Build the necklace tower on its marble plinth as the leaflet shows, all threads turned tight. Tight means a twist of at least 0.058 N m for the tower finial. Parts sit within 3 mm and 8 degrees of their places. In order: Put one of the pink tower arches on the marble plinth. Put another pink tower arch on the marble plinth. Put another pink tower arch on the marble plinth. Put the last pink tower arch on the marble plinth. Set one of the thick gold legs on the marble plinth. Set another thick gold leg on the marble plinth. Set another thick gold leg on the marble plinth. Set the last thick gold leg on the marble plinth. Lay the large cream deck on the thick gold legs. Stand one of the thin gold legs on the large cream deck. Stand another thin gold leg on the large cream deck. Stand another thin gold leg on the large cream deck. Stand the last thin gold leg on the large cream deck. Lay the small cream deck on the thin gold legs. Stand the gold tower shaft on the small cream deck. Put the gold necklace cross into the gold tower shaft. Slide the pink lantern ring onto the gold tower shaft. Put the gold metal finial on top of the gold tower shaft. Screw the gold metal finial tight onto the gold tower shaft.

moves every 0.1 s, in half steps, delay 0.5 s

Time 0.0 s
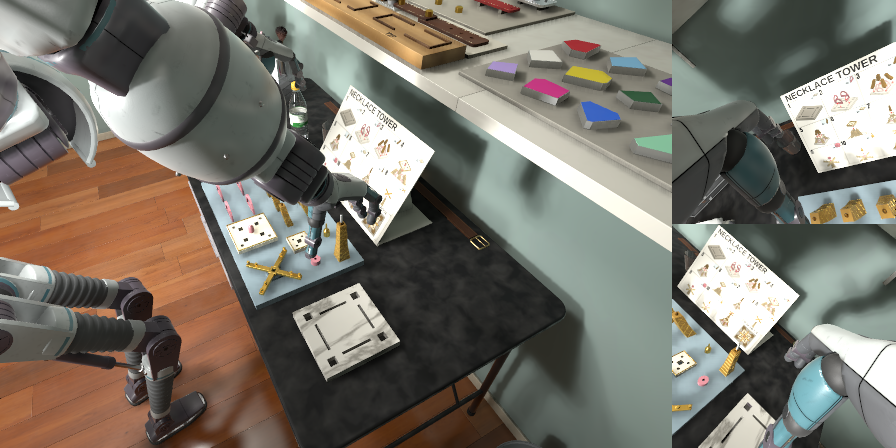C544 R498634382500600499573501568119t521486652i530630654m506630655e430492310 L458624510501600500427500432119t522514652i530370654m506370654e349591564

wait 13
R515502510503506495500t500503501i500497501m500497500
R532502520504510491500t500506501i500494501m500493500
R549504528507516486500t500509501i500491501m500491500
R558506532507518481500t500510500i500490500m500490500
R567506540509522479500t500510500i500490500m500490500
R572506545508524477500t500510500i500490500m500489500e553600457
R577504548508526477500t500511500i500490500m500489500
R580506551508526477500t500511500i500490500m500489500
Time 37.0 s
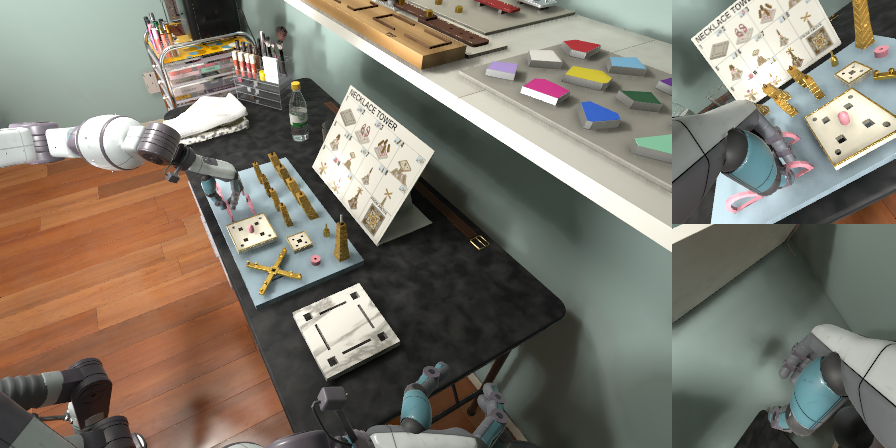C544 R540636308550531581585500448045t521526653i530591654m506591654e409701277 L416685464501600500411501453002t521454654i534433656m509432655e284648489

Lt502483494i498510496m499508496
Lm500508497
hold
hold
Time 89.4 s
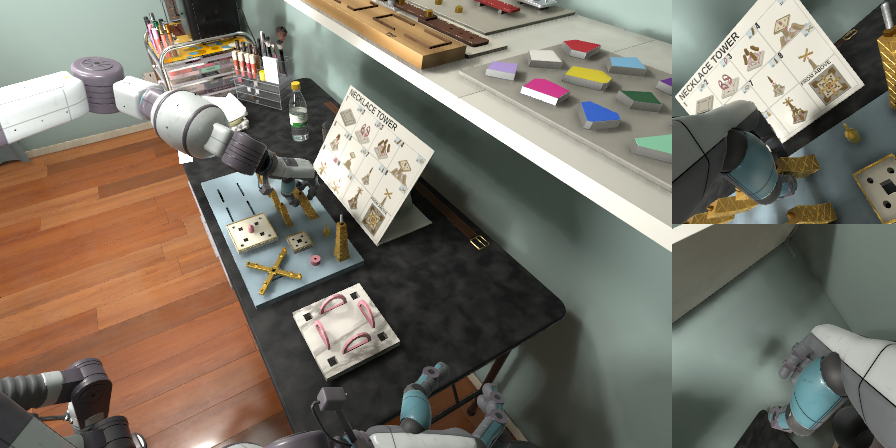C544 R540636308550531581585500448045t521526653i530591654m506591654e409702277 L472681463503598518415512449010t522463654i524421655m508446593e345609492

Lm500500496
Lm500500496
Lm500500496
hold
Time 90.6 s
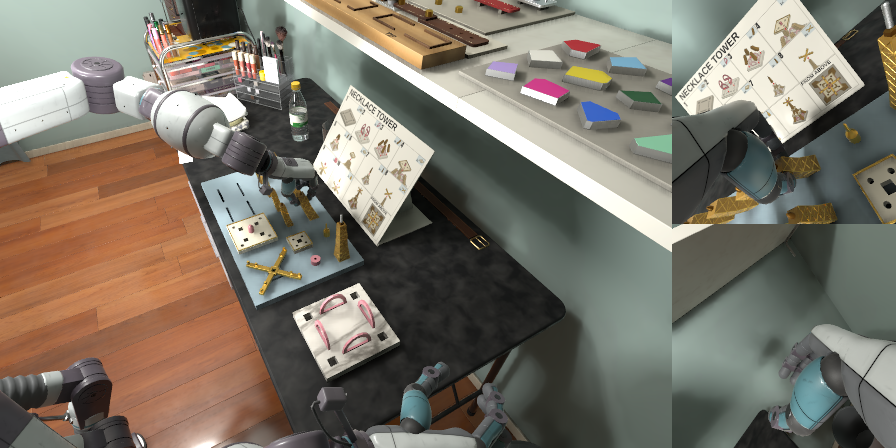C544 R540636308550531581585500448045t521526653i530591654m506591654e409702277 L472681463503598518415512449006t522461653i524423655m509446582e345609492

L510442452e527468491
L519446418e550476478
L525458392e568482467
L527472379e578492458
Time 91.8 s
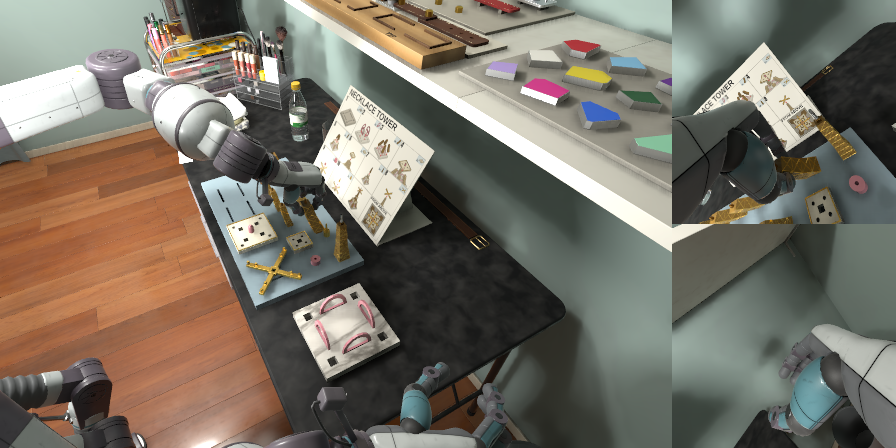C544 R540636308550531581585500448045t521526653i530591654m506591654e409702277 L480662426503598517415512449006t521461653i524423655m509445579e370600478

L568486392e575496403
L571490394e573498395
L573498395e568502391
L572516398e558512391
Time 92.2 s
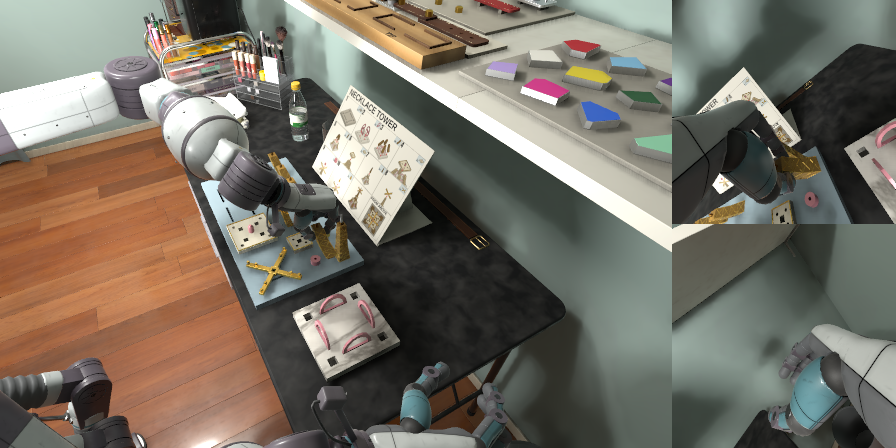C544 R540636308550531581585500448045t521526653i530591654m506591654e409701277 L489659402503598517415511449007t521461653i524424655m509444579e387600462

L563540412499502498500t505478493e546530401
L548566433e527568422
L529576461e511576449
L512568484e501558475
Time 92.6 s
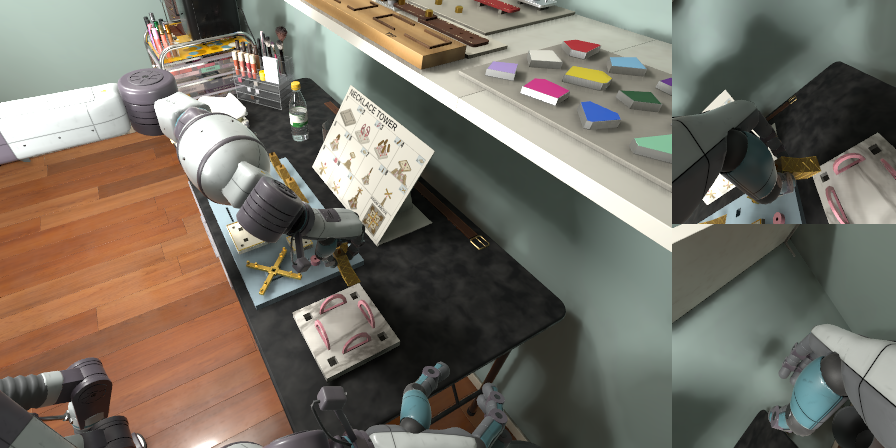C544 R540636308550531581585500448045t521526653i530591654m506591654e409702277 L502657381502599517415511449007t521461653i524424655m509444579e402599441

L504540499e498526494
L499520502e497512503
hold
hold
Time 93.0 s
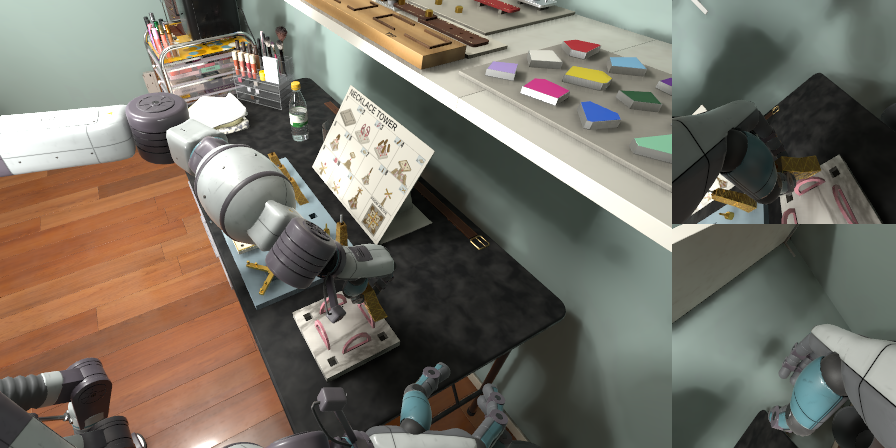C544 R540636308550531581585500448045t521526653i530591654m506591654e409702277 L514666364502599517414510450007t522461653i524424655m509444579e408610424

hold
hold
hold
L501502502499500498500
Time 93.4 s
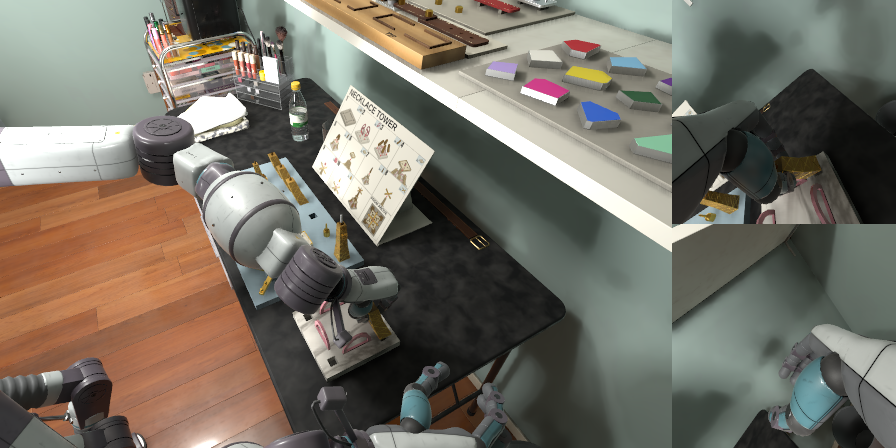C544 R540636308550531581585500448045t521526653i530591654m506591654e409702277 L515673363502599517414511450007t522461653i524424655m509444579e408613423

L501506502502498493500e495518503
L499510502502498493500
L498512501501498496500e494530500
L501510502e495526497
L500512500
L500512500
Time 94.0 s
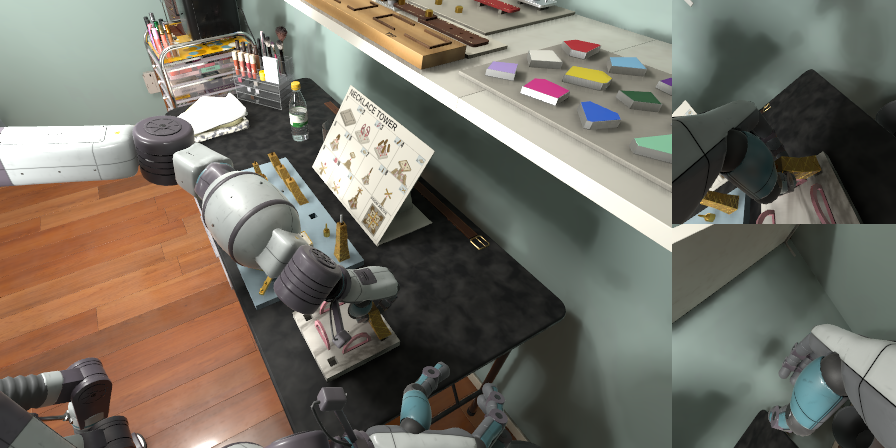C544 R540636308550531581585500448045t521526653i530591654m506591654e409701277 L515674363504599517414512450007t522461653i524424655m509444579e408614423

L499512498
L499512498
L500510500
L500510500
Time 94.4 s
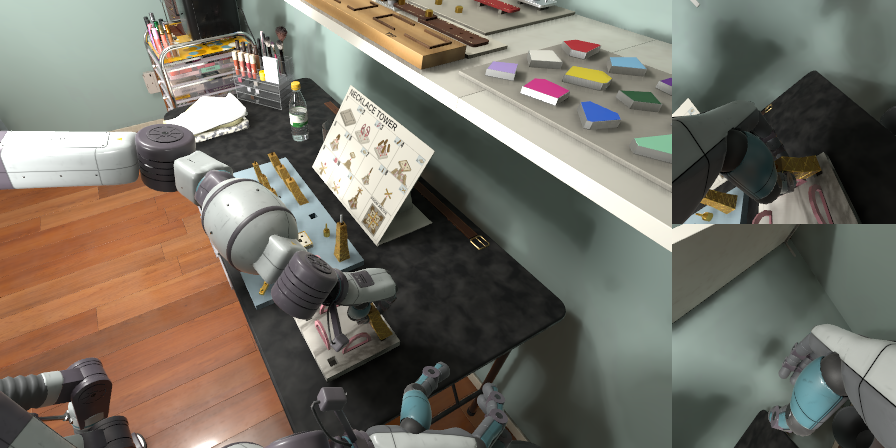C544 R540636308550531581585500448045t521526653i530591654m506591654e409701277 L515676364506598517416514448007t522461653i524424655m509444579e407619423

L500512500
L500510500
L500506500
L500500500
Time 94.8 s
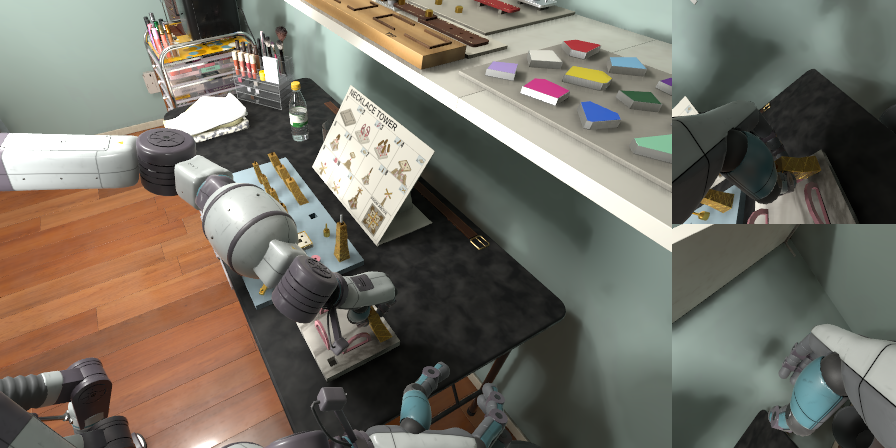C544 R540636308550531581585500448045t521526653i530591654m506591654e409701277 L515678363506598518415515449007t522461653i524424655m509444579e407620423

hold
hold
hold
hold
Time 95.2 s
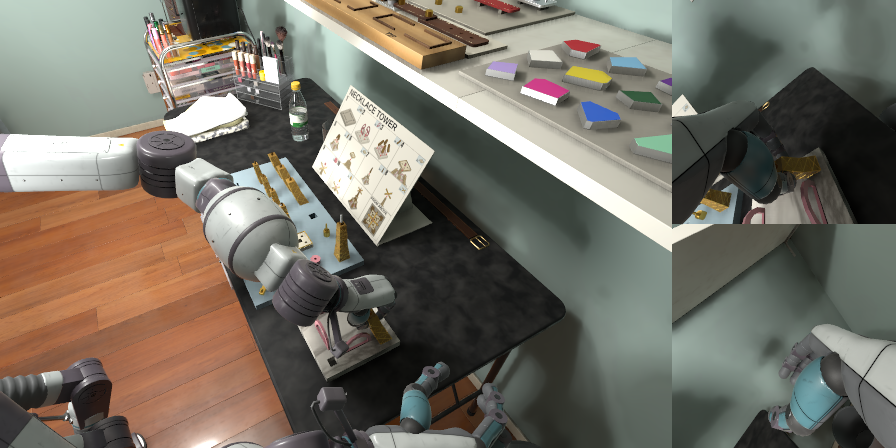C544 R540636308550531581585500448045t521526653i530591654m506591654e409701277 L515680363506598518415515449007t522461653i524423655m509444579e406622423

hold
Lt503484495i502515495
Lt501495499i500505499
Lt500501500i500499500
hold
Lt500501500
Li500499500
Lt501503500i500497500
Lt500505500i499494500m500501505
Lm500502509
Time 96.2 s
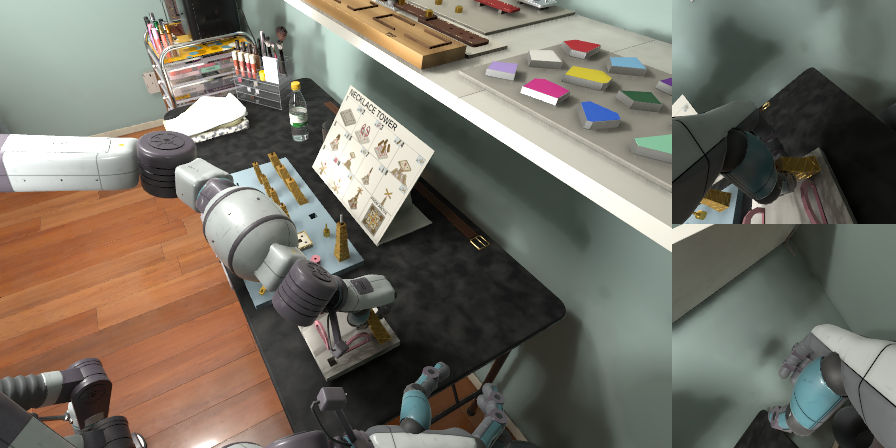C544 R540636308550531581585500448045t521526653i530591654m506591654e409701277 L515680363506598518415515449010t522463653i524421655m509444579e406621423

Li499498500m500502509
L500496500t500497500i500503500m500500509
L500480500t500494500i500505500
L501460502t499502500i499498500
L499436504t500505500i499495500
L491424513e500460523
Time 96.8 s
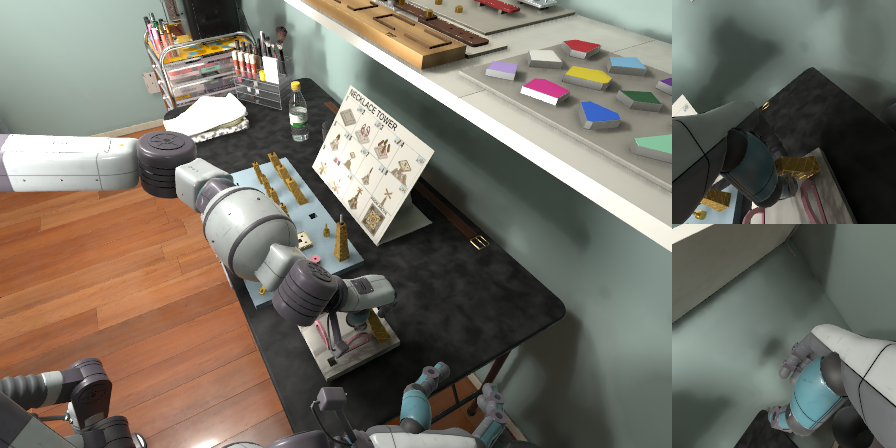C544 R540636308550531581585500448045t521526653i530591654m506591654e409701277 L515680363506598518415515449017t522468653i523416655m509446586e406622423

L471430539t500502500e487462553
L452450569e469474583
L437472596501500502500e453490602
L431484606e440496609
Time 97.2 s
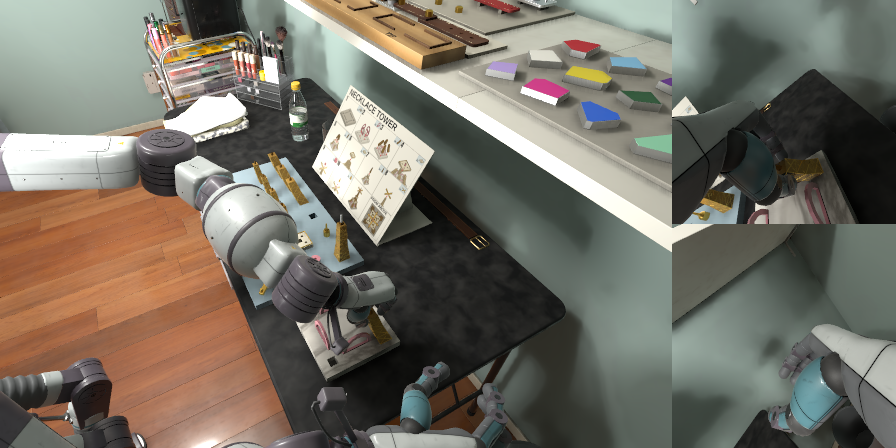C544 R540636308550531581585500448045t521526653i530591654m506591654e409701277 L515675364506598518416515449015t521467653i523417655m509446593e407619424

L426496609499500504500e432502609
L426500609e427502605
L428502611e421500600
L431504612e416502595
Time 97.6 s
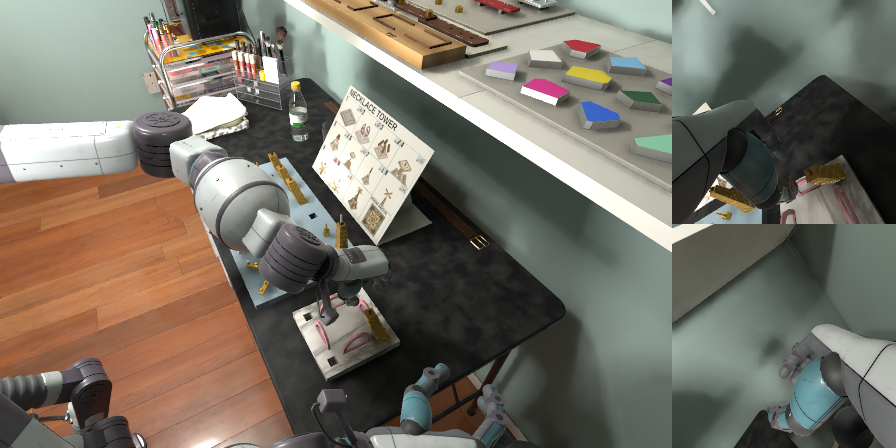C544 R540636308549531581585500448045t521526653i530591654m506591654e409701277 L510663370507598518415515449020t521470653i522414655m509446593e404614433

L436504615e416498587
L440504616499500504500e412496582
L445502618e411494576
L447500620e409494570
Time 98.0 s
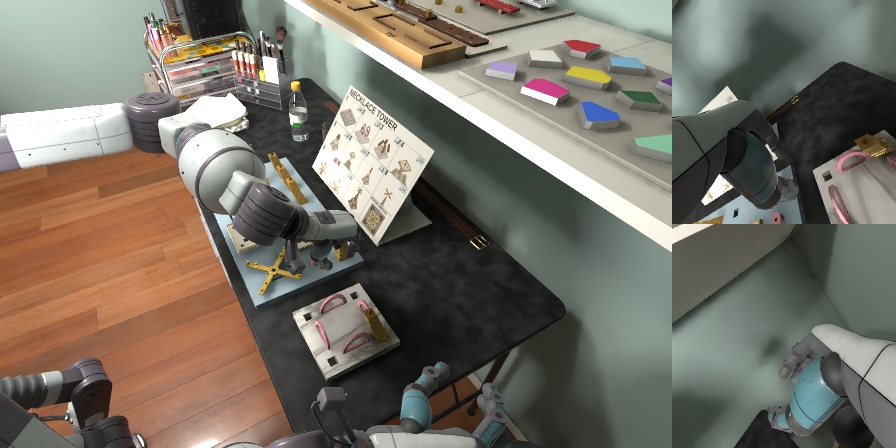C544 R540636308549531581585500448045t521526653i530591654m506591654e409701277 L496661392506598518415515449020t521470653i522414655m509446593e391613455

L452500623e408492564
L458500621501500502500e408490558
L463502624e414492548
L465502623499500502500e414492544
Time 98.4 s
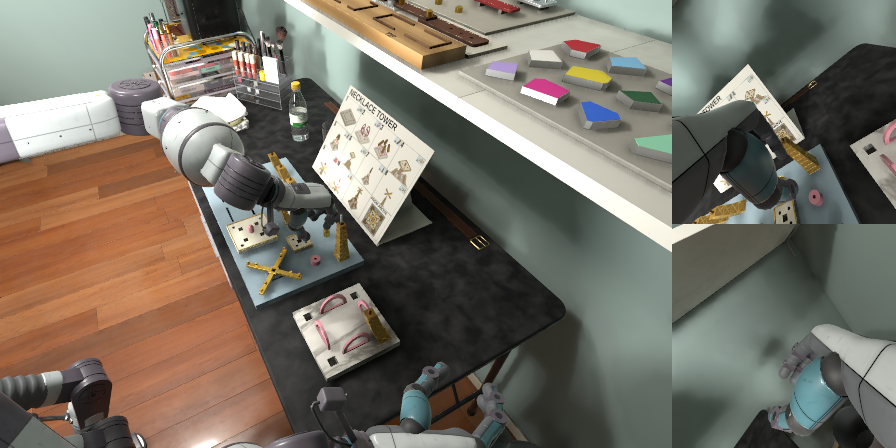C544 R540636308549531581585500448045t521526653i530591654m506591654e409701277 L483661415505598518415514449020t521470653i522414655m509446593e374613473

L468504627e417492539
L467510625e423496531
L469520616501500502500e428502526
L473530599e443508518
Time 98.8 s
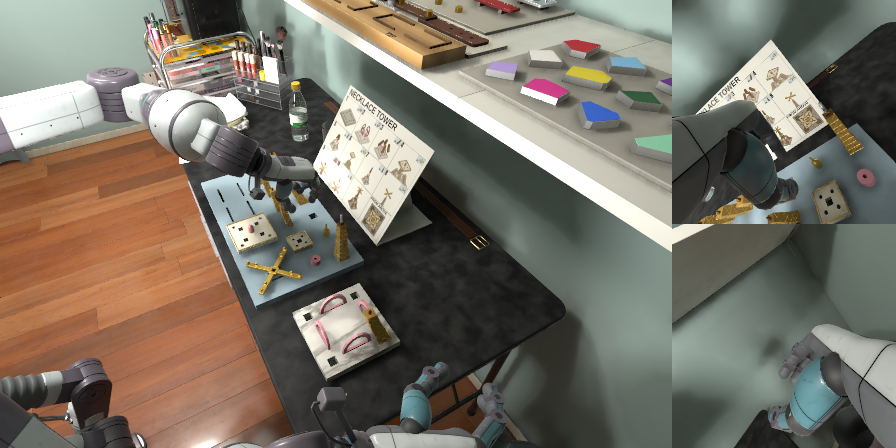C544 R540636308549531581585500448045t521526653i530591654m506591654e409701277 L473661439504598518415513449020t521470653i522414655m509446593e355611487

L483540567e461514510
L492538533e480516503
L499522511e494510500
L501508502e498502501
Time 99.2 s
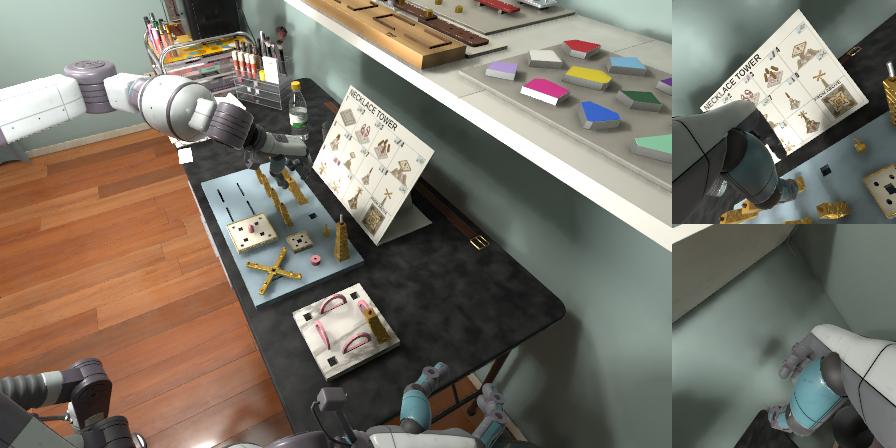C544 R540636308549531581585500448045t521526653i530591654m506591654e409701277 L467662464503598517415511449020t521470653i522414655m509446593e338610495

hold
hold
L500498500
hold
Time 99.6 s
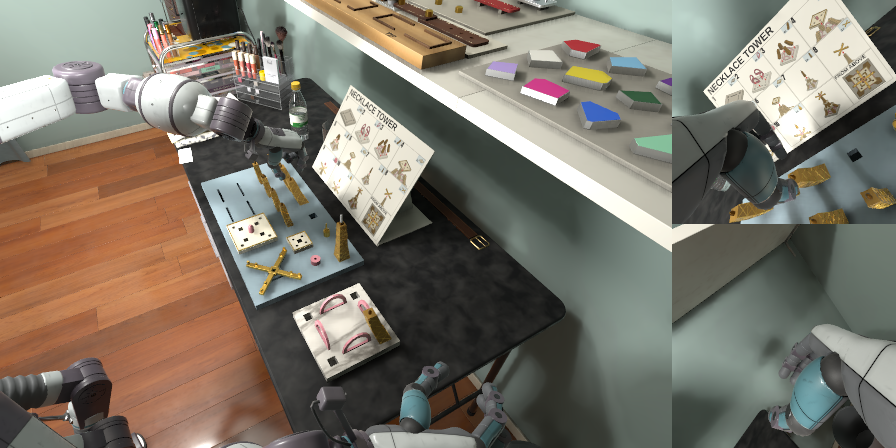C544 R540636308550531581585500448045t521526653i530591654m506591654e409701277 L463669479502598517414511449020t521470653i522414655m509446593e330612497

L500502500
L500510500
L500522500501500498500
L500536500
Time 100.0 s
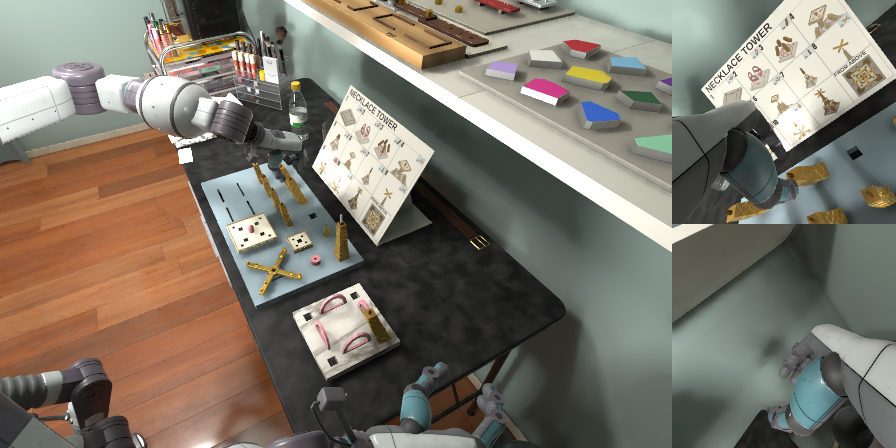C544 R540636308550531581585500448045t521526653i530591654m506591654e409701277 L463670479502598517414511449020t521470653i522414655m509446593e330613497

L500544500t500498500i500503500
L501538502t500495499i500505499
L500530500t500498500i500502500
hold
hold
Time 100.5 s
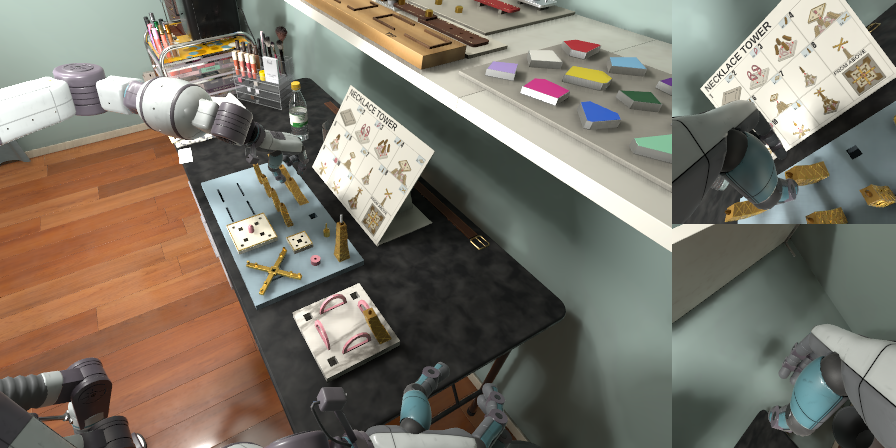C544 R540636308550531581585500448045t521526653i530591654m506591654e409701277 L463672479503598518415512449020t521470653i522414655m509446593e329614497

L500498500
Lt500499500i500503500
Lt500496500i501506500
Lt500495500i501506500
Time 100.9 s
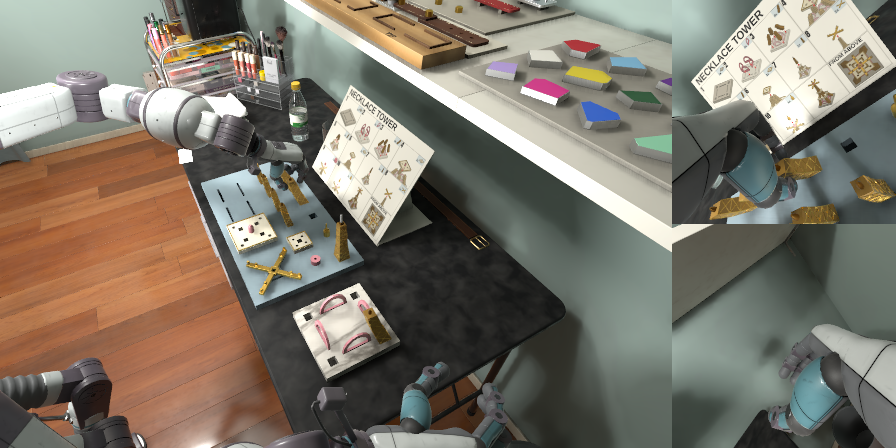C544 R540636308550531581585500448045t521526653i530591654m506591654e409701277 L463680479503598518415512449016t521467653i523417655m509446593e329619496

Li501506500
Lt500496500i501506500
Lt500496499i500505499
Lt501487496i502513495m500500497
